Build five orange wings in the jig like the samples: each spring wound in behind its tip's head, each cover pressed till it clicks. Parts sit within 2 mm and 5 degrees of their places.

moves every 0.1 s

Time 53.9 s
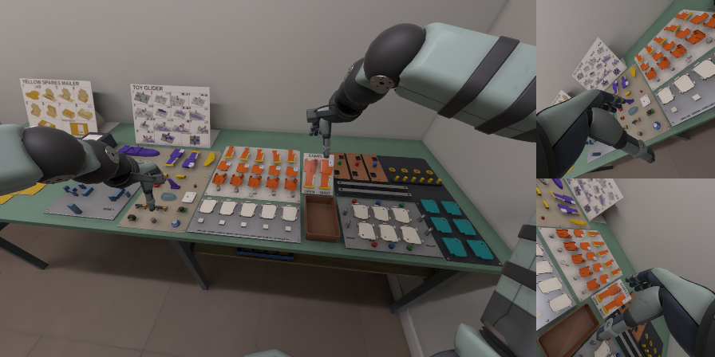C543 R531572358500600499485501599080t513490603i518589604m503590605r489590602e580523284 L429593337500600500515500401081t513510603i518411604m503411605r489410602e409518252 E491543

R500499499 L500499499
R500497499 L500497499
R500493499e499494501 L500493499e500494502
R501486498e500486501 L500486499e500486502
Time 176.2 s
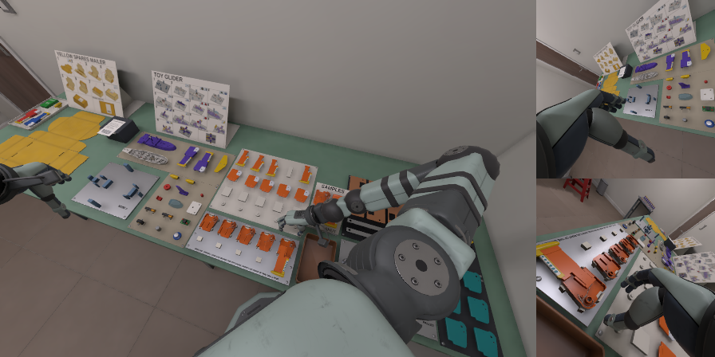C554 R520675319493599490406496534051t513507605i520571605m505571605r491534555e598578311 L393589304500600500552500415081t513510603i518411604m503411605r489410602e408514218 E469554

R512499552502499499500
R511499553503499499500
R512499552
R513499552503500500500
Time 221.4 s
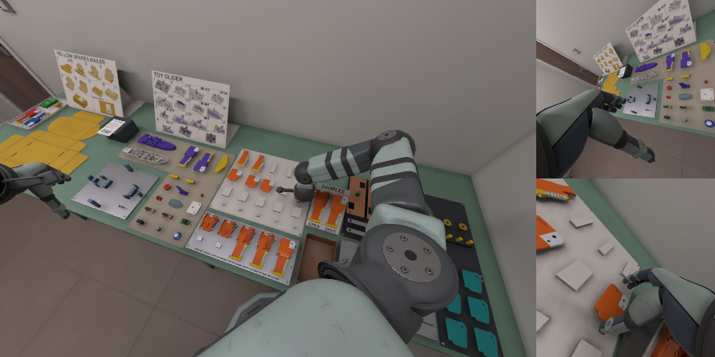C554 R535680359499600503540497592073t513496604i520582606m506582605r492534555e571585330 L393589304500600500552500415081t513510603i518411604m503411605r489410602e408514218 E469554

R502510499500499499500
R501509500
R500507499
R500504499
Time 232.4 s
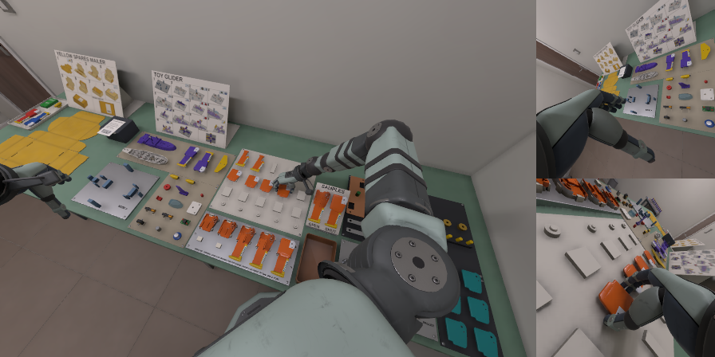C554 R516685366496600497402497522049t513506605i520568606m505568606r492534556e567579332 L393589304500600500552500415081t513510603i518411604m503411605r489410602e408514218 E469554

Rt500504500r500500498
Rt500506500
R500498499i500499500m500499500r500500497
R500496499e503501499
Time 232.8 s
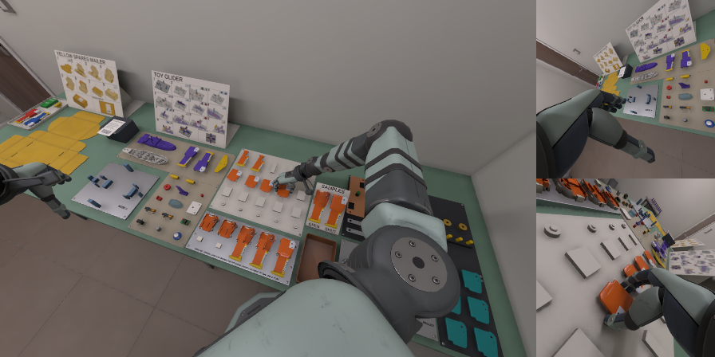C554 R516685366496600497402497522049t513507605i520569606m505569606r492534554e567579332 L393589304500600500552500415081t513510603i518411604m503411605r489410602e408514218 E469554

R500491499
R500485498
R498479494
R495476485500501500500
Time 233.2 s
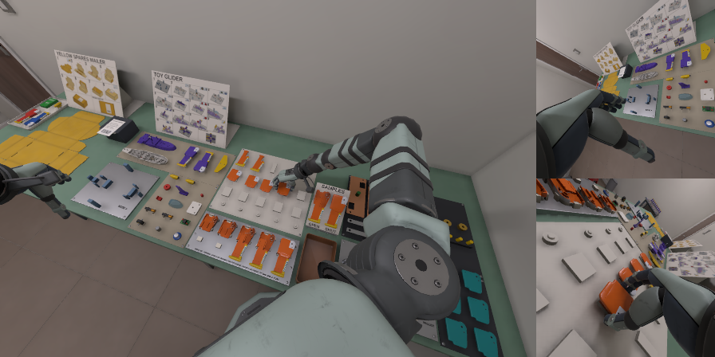C554 R516680365496600498402497522049t513507605i520569606m505569606r492534552e570575331 L393589304500600500552500415081t513510603i518411604m503411605r489410602e408514217 E469554

R491480474
R487489462500502500500
R485497454500502500500
R484499451499503500500
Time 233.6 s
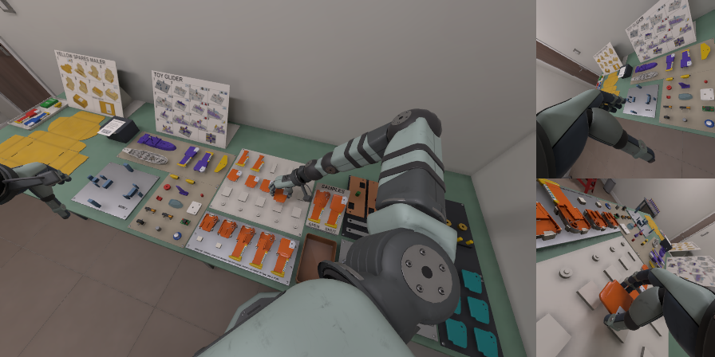C554 R511675351496600498403497524049t513507605i520569606m505569606r492534552e575570329 L393589304500600500552500415081t513510603i518411604m503411605r489410602e408514218 E469554

R483499452
R484499453500502500500e500507500
R484500452500502500500
R484500452500503500500
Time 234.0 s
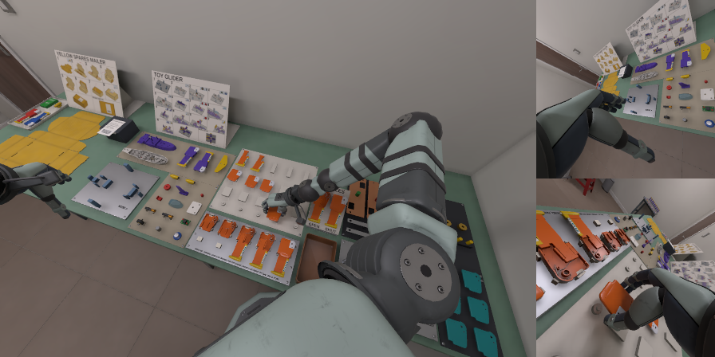C554 R504675332496600497404497528049t513507605i520569606m505569606r492534552e576572329 L393589304500600500552500415081t513510603i518411604m503411605r489410602e408514218 E469554

R484500453
R485501456500502501500
R488503463500502501500
R492506472
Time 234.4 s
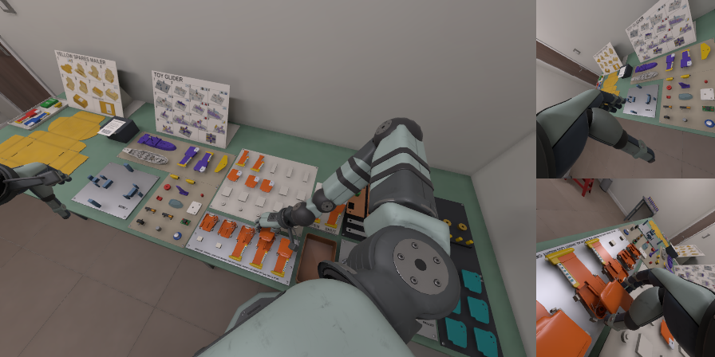C554 R498675314496600497405497531049t513507605i520569606m505569606r492534552e570578332 L393589304500600500552500415081t513510603i518411604m503411605r489410602e408514218 E469554

R494507482500501500500
R497505489
R499502495
R500500498
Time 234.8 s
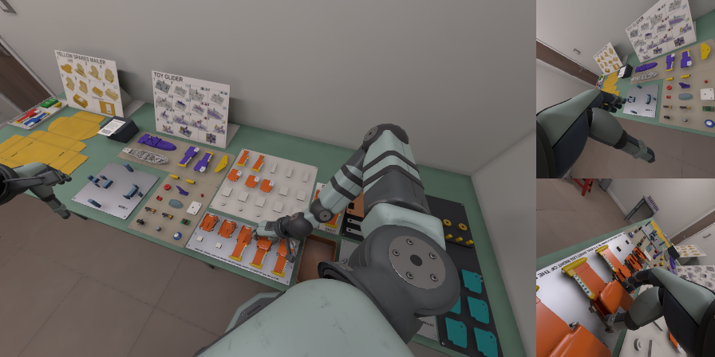C554 R497677309496600497405497532049t513507605i520569606m505569606r492534552e567582333 L393589304500600500552500415081t513510603i518411604m503411605r489410602e408514218 E469554

R500500499
hold
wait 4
Rt501504500i499498500m500497499r500501499
hold
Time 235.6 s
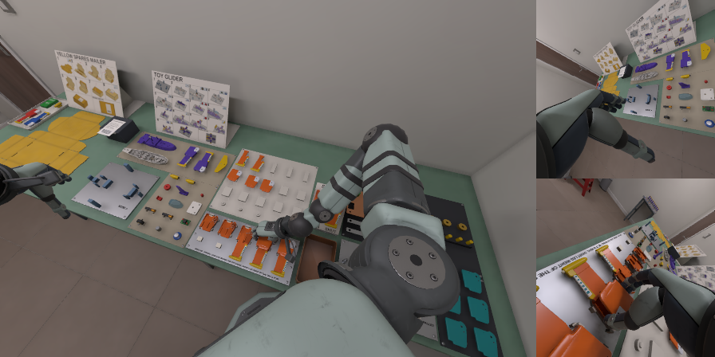C554 R497677309496600497405497532049t513507605i520568606m505568605r492534552e566582333 L393589304500600500552500415081t513510603i518411604m503411605r489410602e408514218 E469554

R501500499
hold
hold
R501503500502502500500
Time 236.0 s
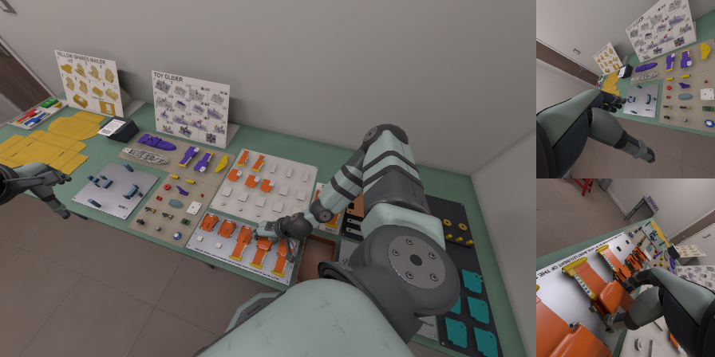C554 R497678309496600498405497532049t513507605i519568606m505568605r492535551e566582333 L393589304500600500552500415081t513510603i518411604m503411605r489410602e408514218 E469554

R502507500503503499500
R502507500503503500500
R501504499
R500502499500500500500
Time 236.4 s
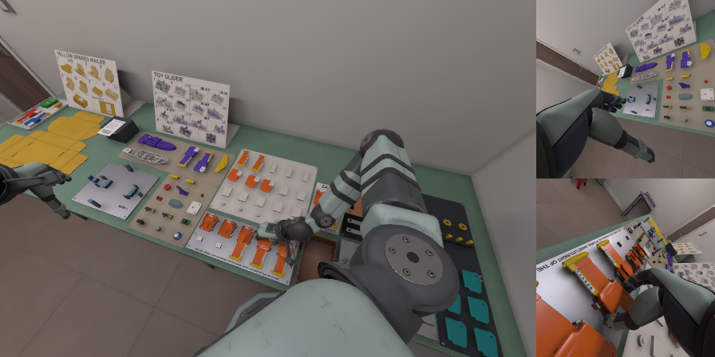C554 R497680309496600501406496535049t513507605i519568606m505568605r492535551e566585332 L393589304500600500552500415081t513510603i518411604m503411605r489410602e408514218 E469554

R500501499
hold
hold
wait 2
Rt499504500i500498500m500499500
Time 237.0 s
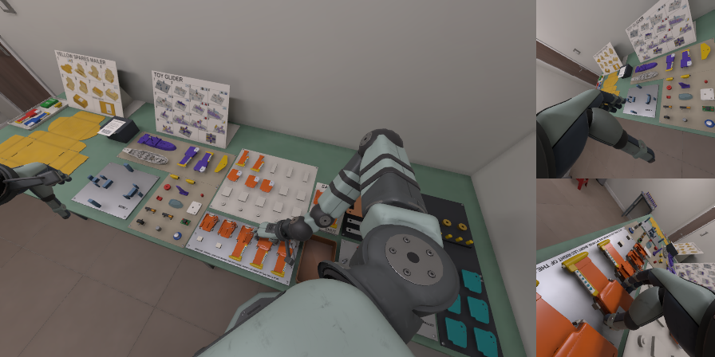C554 R497680309496600500406496535049t514507605i519568606m505568605r492535551e566585332 L393589304500600500552500415081t513510603i518411604m503411605r489410602e408514218 E469554

hold
hold
Rt500502500i500499500
Rt501500500i499500500m500499500
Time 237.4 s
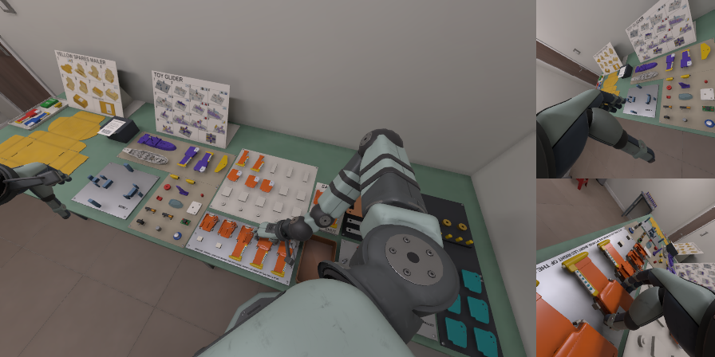C554 R497680309496600500406496535049t513507605i520568606m505568605r492535551e566585332 L393589304500600500552500415081t513510603i518411604m503411605r489410602e408514218 E469554

Rt500499500i500501500m500501500
Rt500499500
Rt500499500i500502500m500502500
Rt500498500
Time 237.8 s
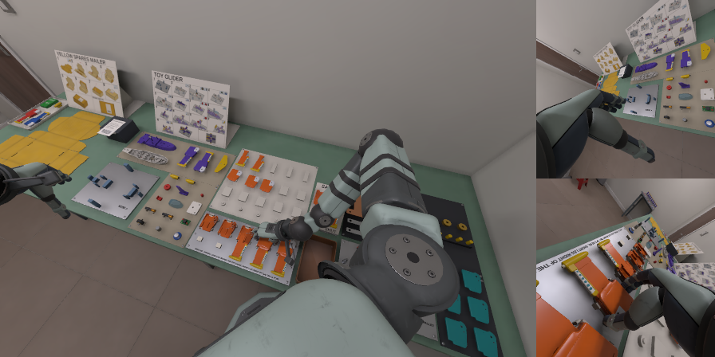C554 R497681309496600500406496535052t514505605i519570606m505570605r492535551e566585332 L393589304500600500552500415081t513510603i518411604m503411605r489410602e408514218 E469554

Rt500496500i500504500m500504500
Ri500505500m500505500r500500501
Rt499499500m500505500r500499502
Rr500499503
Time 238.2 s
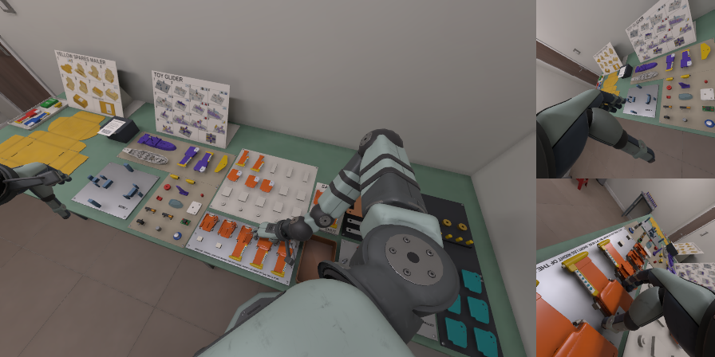C554 R497681309496600500406496535060t513502605i519575606m505575605r492534553e566585332 L393589304500600500552500415081t513510603i518411604m503411605r489410602e408514218 E469554

R500496499r500499503
R500491499i501501500
R501487505
R501486515
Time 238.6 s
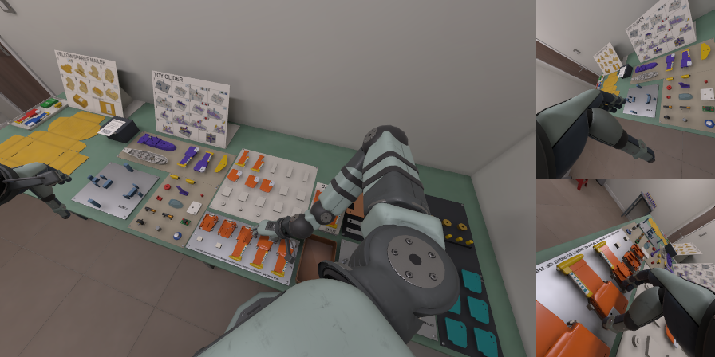C554 R497677311496600500406496535060t513503605i520576606m505576605r492534555e567583332 L393589304500600500552500415081t513510603i518411604m503411605r489410602e408514218 E469554

R501488529e508480499
R501494541500499500500e507480499
R501498548499499500500
R500499550499499500500
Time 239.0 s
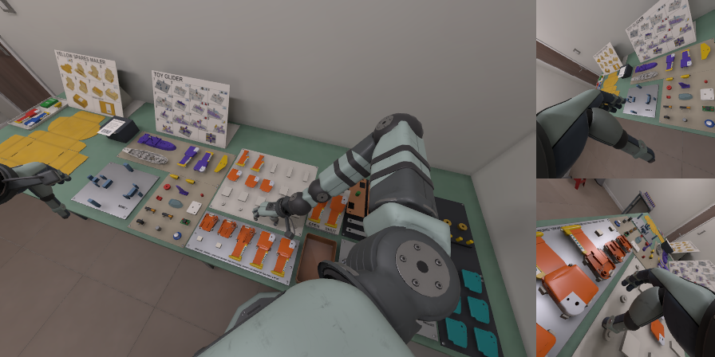C554 R497675328496600500406496534060t513503605i520576606m505576605r492534555e569575332 L393589304500600500552500415081t513510603i518411604m503411605r489410602e408514218 E469554

R500499551
R501499551500499500500
R501499552500499500500
R501499551499499500500
